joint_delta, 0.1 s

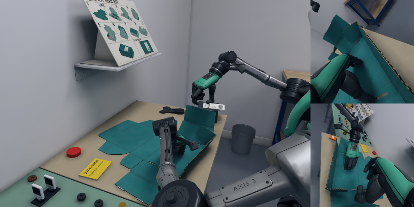R joints 57 45 -39 105 86 -78 -24, 483 -108 187, 4 9 -100, 34 94 9, 24, tips 16 19 106, 16 74 107, 6 43 74, -10 40 66, -21 39 59. L joints 52 42 -60 99 76 -57 -44, 487 65 15, 20 0 -98, -11 99 -2, 96, tips 15 11 122, 21 -103 125, 4 -104 126, -13 -105 122, -28 -102 104. Torso joints 291. Base. Camera 66 636 521, 63 -69 -37, -74 -68 1

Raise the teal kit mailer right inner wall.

R502497499493500499497501t499500500i500501501m500500500r500500500l501500500 L498489490480495497494500t504495501i500493497m501499500r500500500l500498499 B500500500
